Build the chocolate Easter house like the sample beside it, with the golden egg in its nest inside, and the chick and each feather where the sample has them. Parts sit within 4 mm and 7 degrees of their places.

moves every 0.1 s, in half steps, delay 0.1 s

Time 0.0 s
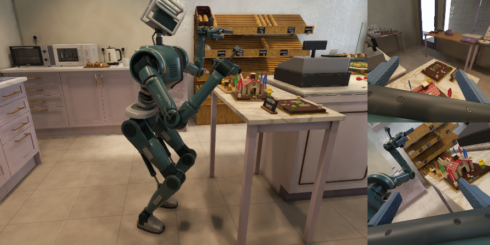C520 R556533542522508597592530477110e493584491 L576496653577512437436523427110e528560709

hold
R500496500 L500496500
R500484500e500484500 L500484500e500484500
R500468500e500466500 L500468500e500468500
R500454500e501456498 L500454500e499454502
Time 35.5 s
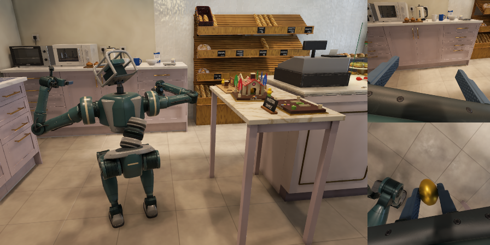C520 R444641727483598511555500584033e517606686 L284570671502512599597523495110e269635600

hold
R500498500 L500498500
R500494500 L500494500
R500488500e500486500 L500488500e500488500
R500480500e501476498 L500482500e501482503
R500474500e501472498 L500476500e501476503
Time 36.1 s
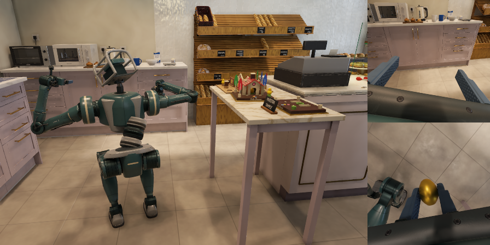C520 R444638727483598511555500584033e517603686 L284567671502512599597523495110e269632599

R500470500e500470500 L500470500e500470500
R500464500e500466500 L500462500e499462497
R500458500e499464502 L500456500e499456497
R500452500e499460502 L500452500e497450496
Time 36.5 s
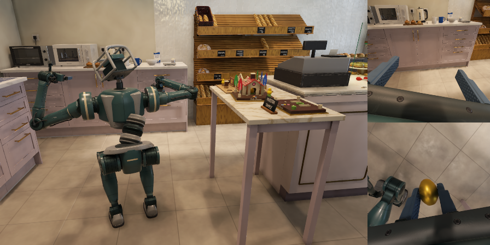C520 R444631727483598511555500584033e517598686 L284560671502512599597523495110e269626599

R500456500e499458502 L500456500e499454497
R500458500e500458500 L500458500e500458500
R500460500e500458500 L500458500e500458500
R500458500e500460500 L500460500e500460500
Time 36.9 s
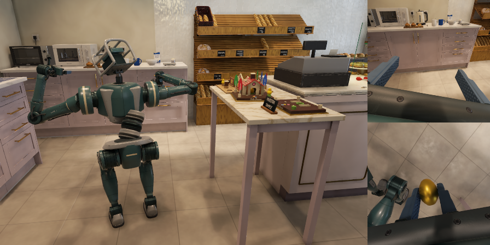C520 R444621727483598511555500584033e517589687 L284550671502512599597523495110e269616599

R500460500e500462500 L500462500e500462500
R500464500e500462500 L500464500e501464503
R500462500e500460500 L500460500e500462500
R500462500e501460498 L500460500e502462501
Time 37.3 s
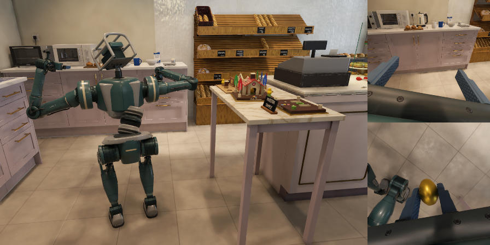C520 R444613727483598511555500584033e517580687 L284542671502512599597523495110e269607599

R500460500e501458498 L500460500e502460501
R500458500e500456500 L500458500e502458501
R500454500e500456500 L500456500e500456500
R500454500e500456500 L500456500e500456500
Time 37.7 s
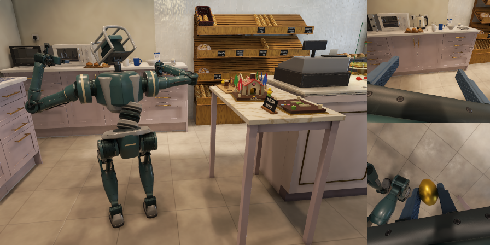C520 R444603727483598511555500584033e517571687 L284532671502512599597523495110e269598599

R500454500e500456500 L500454500e498454499
R500458500e500458500 L500456500e500456500
R500456500e500458500 L500456500e500458500
R500458500e501456498 L500458500e501460503
